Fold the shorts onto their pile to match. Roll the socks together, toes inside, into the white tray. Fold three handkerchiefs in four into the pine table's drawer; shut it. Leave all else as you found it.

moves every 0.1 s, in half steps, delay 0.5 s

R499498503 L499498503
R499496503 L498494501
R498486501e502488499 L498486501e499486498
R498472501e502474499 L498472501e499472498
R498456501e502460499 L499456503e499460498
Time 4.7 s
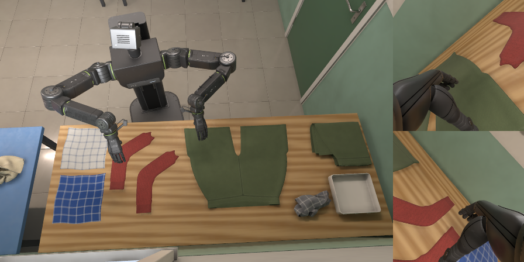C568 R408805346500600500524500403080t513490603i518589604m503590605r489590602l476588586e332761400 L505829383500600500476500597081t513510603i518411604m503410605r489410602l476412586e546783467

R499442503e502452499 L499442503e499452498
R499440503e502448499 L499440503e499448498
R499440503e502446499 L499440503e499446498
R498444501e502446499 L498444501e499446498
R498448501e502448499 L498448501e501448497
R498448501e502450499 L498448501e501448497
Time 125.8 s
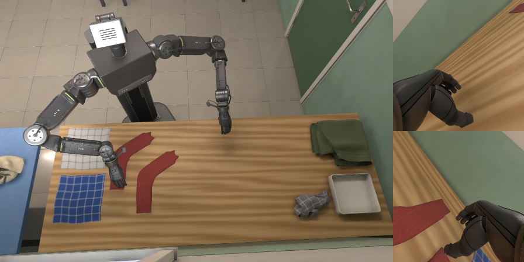C568 R401830317502599489523489403052t512507605i517572606m503572605r490572602l477573592e325757352 L539833391501599486481514597052t513493605i517428605m503428605r489427602l477426592e529780493

hold
hold
R498500501 L494498501
R498502501 L474500500500506500500
R498504501 L450500498502514499500
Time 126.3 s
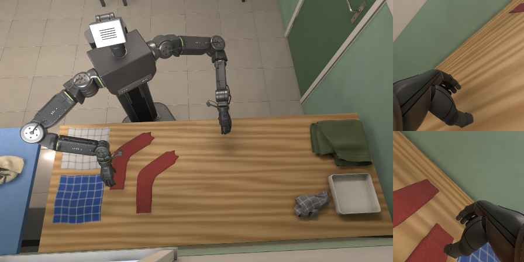C568 R393832319501600497504497400052t512507605i517572606m503572605r490572602l477573592e323757354 L539834391501599486481514597052t513493605i517428605m503428605r489427602l477426592e529781493

R498504501 L423500498502520499500
R498506501 L406500497502526499500
R497508499 L394502495502528499500
R497508499 L383502493504532500500
R497508499 L375502492504534500500
R498508501 L371502493504536500500
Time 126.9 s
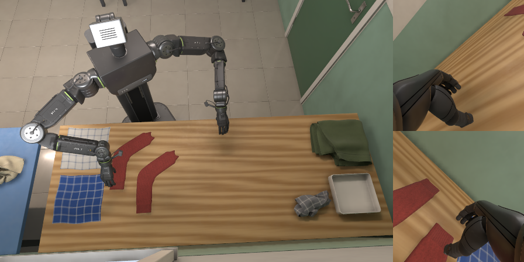C568 R393832319500600497504497400052t512507605i517572606m503572605r490572602l477573592e323758354 L534834390501599486485514598052t513493605i517428605m503428605r489427602l477426592e528781493

R497510502 L366502493502536499500
R497510502 L364502492503538501500
R496512500 L364502492503538498500
R497512499499502503500 L366502493504540500500
R497514499 L371504493504540500500
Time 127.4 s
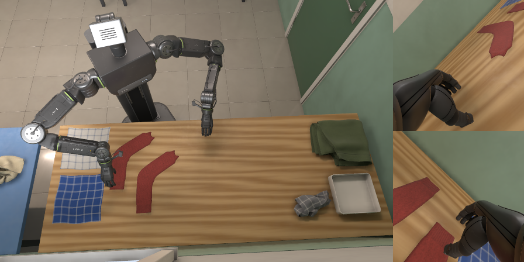C568 R393834318500600497504497400052t512507605i517572606m503572605r490572602l477573592e323758353 L508834388499599489510511599052t513493605i517428605m503428605r489427602l477426592e527787489

R497514499 L374504493504538500500
R496516500500500500500 L376510494502538499500
R497518502 L375516495502538499500
R497522502 L370524495502538499500
R498526501 L369530494502540499500
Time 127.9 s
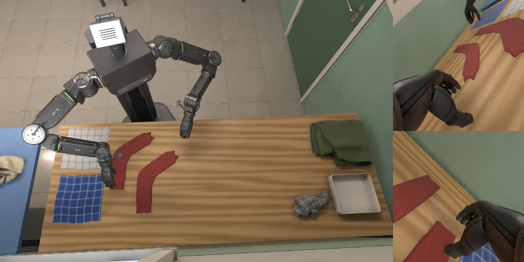C568 R392837318500600497504497400052t512507605i517572606m503572605r490572602l477573592e324759353 L480835386497600493537508593052t513493605i517428605m503428605r489427602l477426592e523798478

R497530499 L370536495502542499500
R496530500 L373538496502542499500
R496528500 L380538496502540499500
R497526502 L390536497502536499500
R498522501 L409530497500530500500
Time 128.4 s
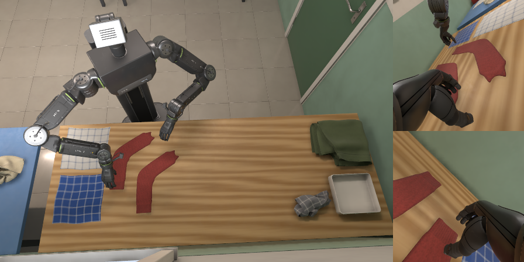C568 R391841318500600497504497400052t512507605i517572606m503572605r490572602l477573592e325760352 L456839385497600495559506581052t513493605i517428605m503428605r489427602l477426592e516807466

R499518503 L429524499500524500500
R499510503 L458514500
L480506503
hold
hold
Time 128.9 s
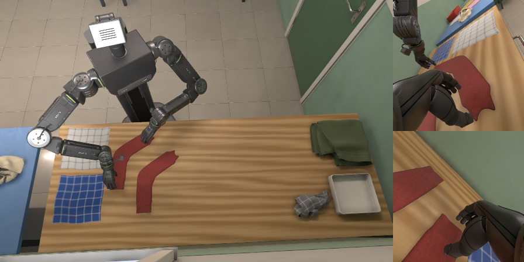C568 R391848317500600497504497400052t512507605i517572606m503572605r490572602l477573592e327763351 L428847383498600498581503559052t513493605i517428605m503428605r489427602l477426592e501815448

hold
hold
hold
R502498503
L504500502
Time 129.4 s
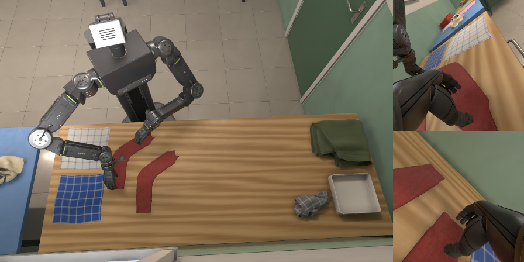C568 R390849317500600497504497400052t512507605i517572606m503572605r490572602l477573592e328763351 L423849383497600498584503554052t513493605i517428605m503428605r489427602l477426592e498816445

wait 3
R501498502
hold
hold
R502504503 L499504503
R502508503 L499510503
R502516503e514504492 L500516504
R502518503e514504492 L502520503
R500520504e514504492 L501522502
R500520504 L501520502
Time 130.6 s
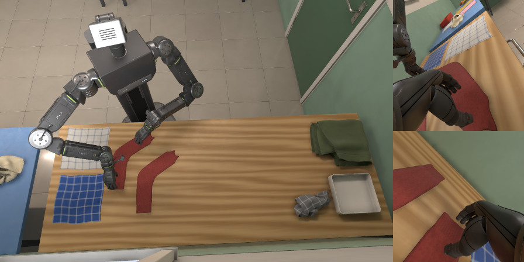C568 R391849318500600497504497400052t512507605i517572606m503572605r490572602l477573592e328763350 L423850383497600498584503554052t513493605i517428605m503428605r489427602l477426592e498816445

R501518506 L499518503
R502514503 L499514503
R502508503
hold
Rt501499500 L501504502
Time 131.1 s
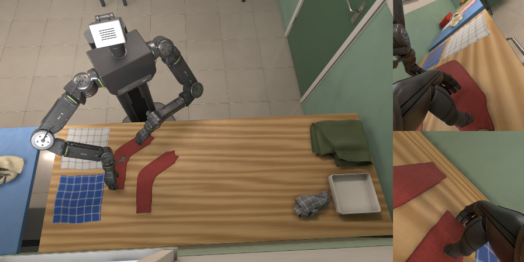C568 R391853318500600497504497400052t512507605i517572606m503572605r490572602l477573592e330764349 L423853383497600498584503554052t513493605i517428605m503428605r489427602l477426592e498817446

hold
Rt502499500
Lt501500500
Rt502499500
hold
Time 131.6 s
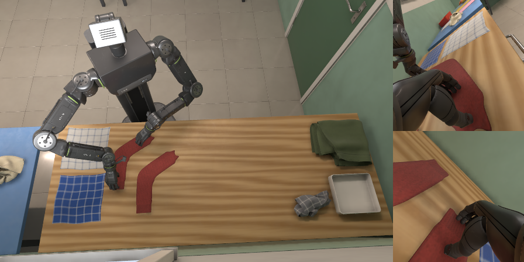C568 R391855318500600497504497400052t511507605i517572606m503572605r490572602l477573592e331765348 L423855383497600498584503554052t512493604i517428605m503428605r489427602l477426592e497817447

Rt501503500i500499500m500499500r500496500l499498499 Lt500496500i500502500m500501500r500505500l500505500
Rt502513499i500494499m500496499r500495500l499496499 Lt501489500i500506500m500503500r500506500l500506500
Rt502522497i500489499m500494499r500495500 L502504503t501482498i500509499m500505499r500506500
Rt502523497i500489499m500493499r500496500l500497500 Lt501482498i500508499m500505499r500504500l500503499
Ri500491499m500493499r500494500l500495500 Lt501484497i500508499m500506499r500505500l500504500
Rt500505499m500493500r500492500l500492500 Lt501494499m500506500r500506500l500506500
R499500503t500499501i500497500r500492500l500492500 L499502503t500500501r500507500l500506500
Rt499496502r500494500l500494500 Lt500504502l500505500
Rt499496502i500500501r500496500 Li500501500r500504500l500503500
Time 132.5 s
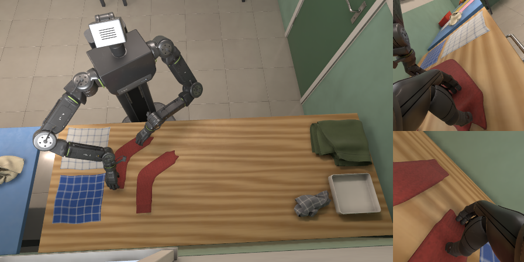C568 R391855318500600497504497400034t513520603i517565605m503568605r490567602l477569592e332765348 L423855383498600498584503554038t513484604i517435605m503432605r489433602l477432592e497817447

Rt499494501i500502501m500501501r500501500l500501500 Lt500506501i500499501m500500501r500499500l500499500
Rt499489501i500505501m500504501r500506500l500506500 Lt499510501i500495501m500498501r500494500l500494500
Rt499486501i500508500m500506500r500510500l500509500 Lt499512502i500494501m500496501r500491500l500492500
Rt500487501m500506500l500508500 Lt499512501i500494500l500493500
Rt500489501i501506500m500505500 Lt500512501i500495500m500496500
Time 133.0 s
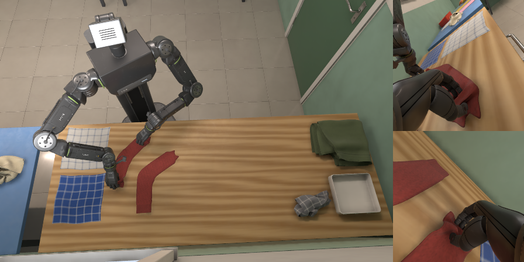C568 R391856318500600497504497400020t514527603i517558604m503560604r490558602l477559592e331765348 L423856383497600498584504554023t513475603i517440604m503437604r489441602l477440592e497817447

Rt500490500m500502500 Lt500511501i500498500
Rt500491500i500501500 Lt500510501
Ri500499500 Lt500509500
Rt500501500i500499500r500497500l500497500 Lt500499500i500501500m500501500r500504500l500504500
Rt501514499i500494500m500497500r500495500l500496500 Lt501489499i500505500m500503500r500505500l500505500
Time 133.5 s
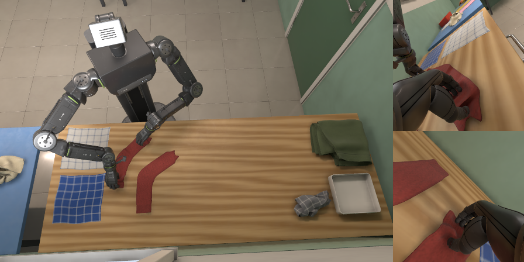C568 R391855318500600497504497400037t513516604i517566605m503566605r490566602l477567592e331765348 L423855383497600498584503554035t512482604i517435605m503434605r489434602l477432592e497817447

Rt502528494i500488498m500494499 Lt502478496i500510499m500506499
Rt504538488i499482496m500491498 Lt503469491i500515497m500508498
R500502500t504532487i499482495m500489498r500496500l500496500 Lt503469489i500516496m501510498r500503500l500503500
Rt501514495i500489498r500494500l500493500 Lt501486496i500510498r500505500l500505500
Rt499498503i500495500m500496501r500493500l500492500 Lt500502502i500503500m500504500r500506500l500506500
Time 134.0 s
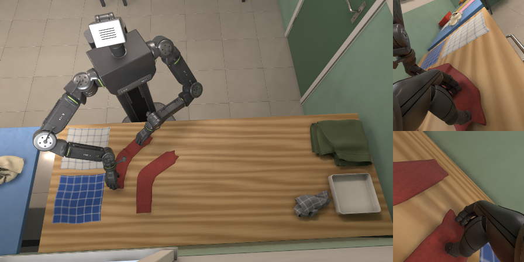C568 R391855318500600497504497400044t512510604i518567605m503567605r490566602l477568592e331765348 L423855383498600498584503554043t512488604i517433605m503432605r489434602l477432592e497817447

Rt499495504i500496500r500494500l500494500 Lt499506504r500506500l500506500
Rt499491504i500499500m500501501r500498500l500498500 Lt499509504i500500501m500499501r500502500l500502500
Rt498485505i500505501m500503501r500503500l500503500 Lt499514504i500496501m500497501r500498500l500498500
Rt498481504i500509501m500505501r500506500l501506500 Lt499517504i500493502m500495502r500494500l500494500
Rt499482503i500509501m500505501 Lt499516502i500492501
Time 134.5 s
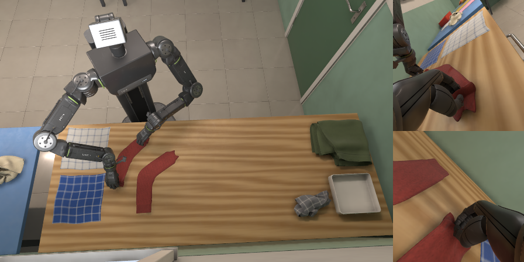C568 R391856318500600497504497400000t515542597i517553603m503556603r490559602l476561592e331765348 L423856383497600498584503554001t514458597i517446603m504443603r489440602l477439592e497818447

Rt499484502i500507501m500505501 Lt499514502i500493501m500496501
Rt500487502i501505501m500504501 L501504502t500512501i500494500
Rt500489502r500501500 Lt500510501
Rt500491501 Lt500509501
Lt500508501
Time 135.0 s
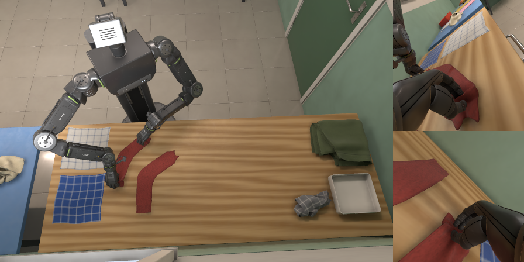C568 R391856318500600497504497400017t513527603i517557604m503558605r490558602l477560592e331765348 L423856383497600498584504554018t513473603i517444605m504442605r489441602l477439592e497817447

Ri500498500m500499500 Lt500498500i500502500m500501500r500504500l500504500
Rt500499500i499499500r500497500l500497500 Lt501483497i500509499m500504499
Rt501516497i499492499m500495499r500495500l500496500 Lt503469489i500517496m500508497
Rt503532489i499484495m500492497 Lt505461481i500521493m500511496r500502500l500502500
Rt506541481i499478493m500488496l500497500 Lt503475488i500515495m500509498r500504500l500504500
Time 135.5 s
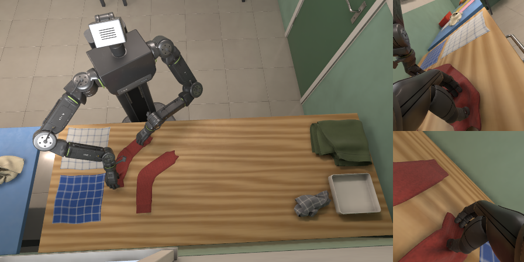C568 R391855318500600497504497400033t512516605i518563606m503562606r490561602l477562592e331765348 L423855383497600498584503554031t512482604i517437605m504439605r489439602l477438592e497817447

Rt504528487i500484495r500496500l500496500 Lt501493497i499508498m500505500r500505500l500505500
Rt501509496i500492498m500495499r500495500l500495500 Lt500501502i499505499m500502501r500505500l500505500
Rt500501501i500494499m500498501r500495500l500495500 Lt500504503i499504500m500501501r500504500l501504500
Rt500499501i500495499r500496500l500496500 Lt500505503i500503500r500503500l501503500
Rt500495503i500497500m500500501r500499500l500499500 Lt500507503i500501500m500499501r500501500l501500500
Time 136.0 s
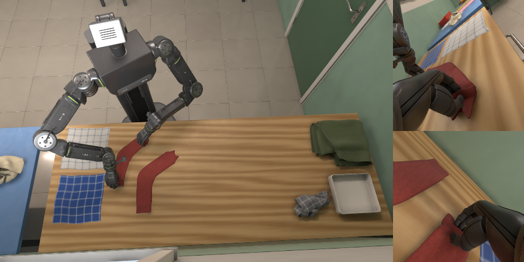C568 R391856318500600497504497400006t514535600i517552603m503555604r490556602l477558592e331765348 L423856383497600498584503554000t514458597i518448603m504447602r489443602l476442592e497818447

Rt499489504i500502501m500502501r500503500l500504500 Lt499511504i500498501m500496502r500496500l500496500
Rt499485504i500505501m500505501r500506500l500506500 Lt499514503i500495501m500495501r500494500l500494500
Rt498486503i500506501 Lt499513502m500494501r500494500
Rt499488502i501506501m500505501 Lt500512502i500495501m500495501l500497500
Rt499495502i500503501m500502501r500499500l500499500 Lt500508502i500498501m500498501r500501500l500501500
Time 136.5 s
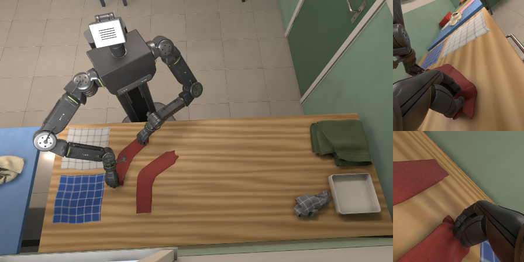C568 R391856318500600497504497400000t514539600i517551604m503551604r490550602l477552592e331765348 L423856383497600498584504554000t514462601i517449604m503449604r489450602l477448592e497817447

Rt500505500i500497500m500499500r500494500l500494500 Lt500498500i500501500m500501500r500506500l500505500
Rt501515496i500492498m500495499 Lt501487497i500507498m500504499
Rt503523491i500487496m501493498 Lt502479492i500511496m500506498
Rt503522491i500488496m501493498l500498500 Lt503476490i500512496m500506498
Rr500498500 Lt504476487i500514495m500507498r500501500l500502500
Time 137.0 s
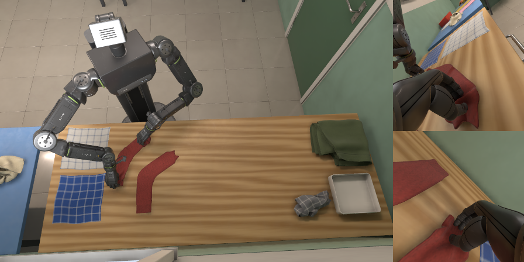C568 R391855318500600496504496400018t513525604i518556605m503556605r490556602l477558592e331765348 L423855383497600498584504554018t513475603i517445605m504444605r489444602l477442592e497817447

Rt502517491i499489496m500494498l500498500 Lt504477486i499515494m500507497r500501500
Rt503523486i499485494m500492497r500498500 Lt504475484i499518493m500508497r500502500l500502500
Rt504525484i499482493m500491497r500498500l500498500 Lt504475483i498519492m501508497r500503500l500503500
Rt504527482i498481491m500490496l500498500 Lt504474483i498520491m501508497
Ri496481491r500498500l500498500 Lt504475483m501508497r500503500l500503500
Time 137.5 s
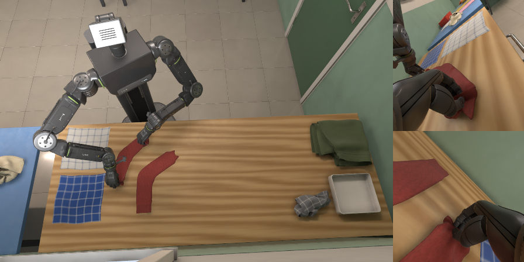C568 R391856318500600497504497400000t514537601i518550604m504551604r490550602l477552592e331765348 L423856383497600498584503554000t513462600i518450603m503450603r489450602l477447592e497818447

Rt504523485i492485493m501490496r500498500l500497500 Lm500509496
Ri494484492r500498500 Lt504475483i494520491m500510496r500502500l500502500
Rt507522485i498481491m502488495r500498500
Rt507522484m501487495r500498500l500498500
Ri497480490 Lt505474482i495521490m501510496r500502500l500501500
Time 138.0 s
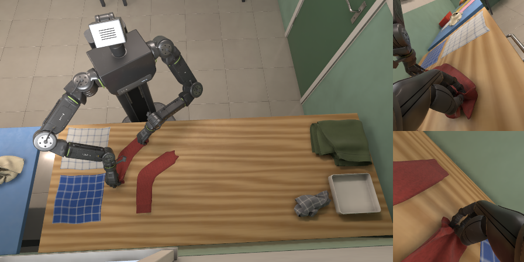C568 R391856318500600497504497400000t513544598i524545603m503549604r490547602l477549592e331765348 L423856383497600498584504554000t514458599i522451604m504452603r489453602l477451592e497817447

Rt507523483m501486494r500498500 Li496522490
Ll500501500
Ri498480490l500499500 Lt505474481i496523489m501511495l500501500
Lt506473481r500501500l500501500
Ll500501500
R501500502t506522485i497481491m500487494 L500502500t505475483i497522490
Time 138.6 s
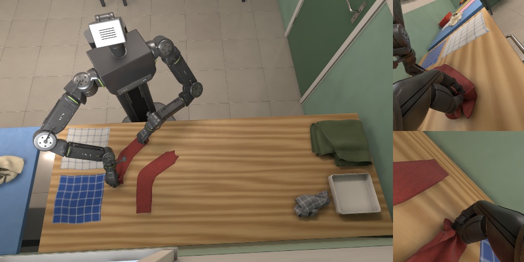C568 R391855318500600496504496400000t511546599i518547604m503550605r490544603l477545592e332765348 L423856383497600498584504554000t513458600i521451605m503452604r489455602l477454592e497817447

R500488507t505518488i497484492m500488495 L494490499t504479486i497520491m501509496
R500474512t505516491i497485493m500489495 L490476495t504481489i497518492
R502458518t505514492i497486494r500499499l500499500 L483458492t503483491i497517493m500508497r500501499l500501500
R502444522t504512494i496491496m501489496 L479444489t503485492i497516494
R502438522t504511494r500499500 L481436488t503486492i498516494m500507497
R504434518t505510495r500499500 L484434486t502486492r500501500
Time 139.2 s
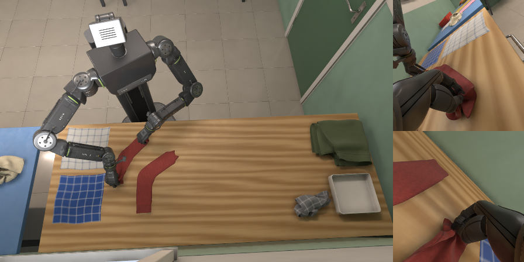C568 R391855318499600497504497400000t511545599i519546605m503550606r490543603l477544592e331765349 L423855383497600498584504554000t513458600i520450605m504452605r489457603l477455592e497817447

R508434509l500499500 L493434481t502486493i497515494m501507497
R512434500t505509496m500489495 L500432477e511466449
R520430487t505509496i500497499 L511430472e530444439
R526430477r500501500l500501500 L519430467e543428436
R532438471 L527440464t503487493e537436449
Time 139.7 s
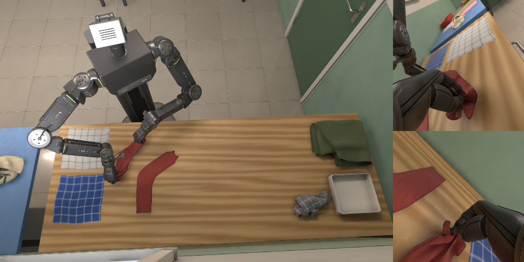C568 R391844322500600496504496400000t510547599i516538602m504550607r490542602l477543592e326762352 L419844380497600498584503554000t513459601i519451606m503453605r489458602l476456592e495816440

R534454467i500496498m500489495 L531452462
R539472464t505506497i501498499m500490495 L534470460
R535486469t504497501i502502502m500492497 L531486467
R523494481t503492503i502505503m500494497 L521496480
hold
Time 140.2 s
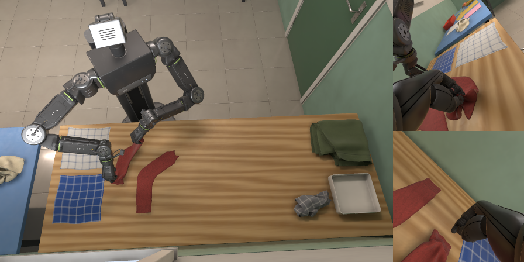C568 R395831320500600497504497400000t509547600i516538602m504550607r490542602l477543592e324759352 L421832374497600498584503554000t512458601i518450606m503453605r489458602l476456592e499808431

Rt502494502
hold
Ri501504502
R500502504t501492502i502505502m500498499r500502500l500503500 Lt503487494
R499504506t501487503i501509502m500501499r500507500l500506500
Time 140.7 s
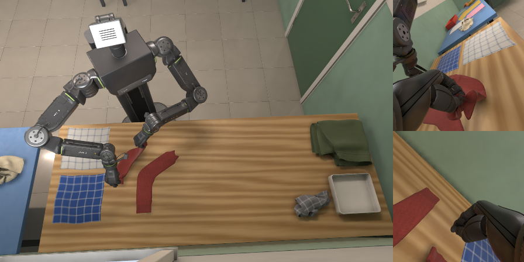C568 R401827313499600497504497400000t510544600i518540604m503548606r490542602l476544592e330757348 L427827367497600498584503554000t512459601i518451606m503453605r489458602l476456592e503801426

R498504508500502500500t501485503i501511502m500503499r500508500l502505499
R495504508i500507501l500505500 Ll500501500
R496506509t501492501i499506500m500505500r500506500l500506500
R495506508l499507500
R496506509500502500500t501495500i499504499m500505500r500505500l500507500
R496506509t501496500i500503499r500504500l500505500
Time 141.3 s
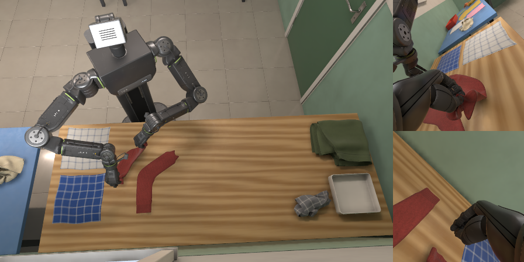C568 R401827313500600497504497400000t510538602i519544606m503547606r490544602l476546592e330757348 L427827367497600498584503554000t512458601i518450606m503453605r489458602l476456592e503801426

R495506510t501495501i499505499m500505500r500505500l500505500
R495508510498502501500r500504500l500504500
R495508510t501496501i499505500m500505500r500505500l500505500
R495508510t500496500i500504500r500504500l500504500
R495510510500502500500t500495500i500505500m500505500r500505500l500504500
